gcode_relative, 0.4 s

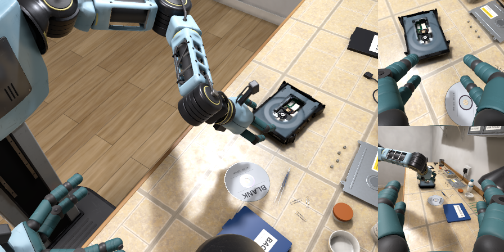R 446 -38 317, 32 94 -7, 95 -32 8, 112, tips 19 -66 131, 19 66 131, -19 66 131, -19 -66 131. L 510 405 143, 33 66 -67, 89 -45 0, 63, tips 19 40 131, 19 -39 131, -19 -40 131, -19 40 131. Camera 686 -127 813, -36 50 -79, 82 58 0

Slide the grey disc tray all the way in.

M2
